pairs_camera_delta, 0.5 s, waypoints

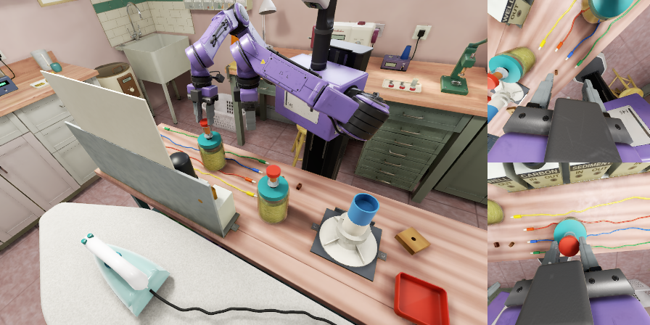R -141 -155 802, -2 84 54, -89 -26 38, 40. L 24 -139 730, 8 72 69, 1 -69 72, 58. Camera 1508, -8 -72 -69

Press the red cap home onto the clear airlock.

R: position x=+2 y=+23 z=+20 rotation rx=-0.2 ry=-0.3 rz=+0.3 grip=-10 | L: position x=+0 y=+0 z=-1 rotation rx=+0.1 ry=-0.1 rz=+0.1
